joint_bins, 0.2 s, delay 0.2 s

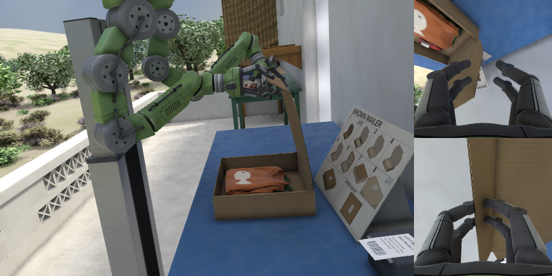R joints -44 -39 25 128 98 59 41, 461 -73 401, 100 -1 -3, -3 0 -100, 2, tips 19 -9 143, 18 9 143, -18 9 143, -18 -8 143. L joints 24 -20 61 86 89 -141 -88, 498 235 308, 40 -41 -82, 71 70 0, 44, tips 18 30 147, 18 -30 146, -18 -30 146, -18 30 146. Torso joints 833. Base. Camera 397 -1215 544, -14 95 -26, 99 11 -12

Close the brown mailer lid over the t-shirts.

129 131 122 125 118 122 142 0 128 128 128 128 128 129 128 129 128 128 128 128 128 128 128 128 128 128 128 88 128 128 128 128 128 128 128 128 128 128 128 128 128 128 128 128
